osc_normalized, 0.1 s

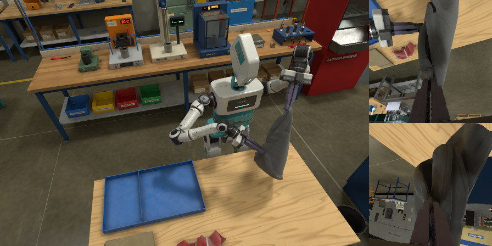R 512 -53 368, 56 70 -44, -78 63 0, 6. L 506 28 660, 50 -36 -79, 37 91 -18, 4. Base. Camera 1170 -635 1386, -69 16 -70, 27 96 -4

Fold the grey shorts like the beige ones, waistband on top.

[0.000, 0.000, 0.003, 0.000, 0.000, 0.000, 0.85, 0.000, 0.000, 0.000, 0.000, 0.000, 0.000, 0.95, 0.000, 0.000, 0.000]
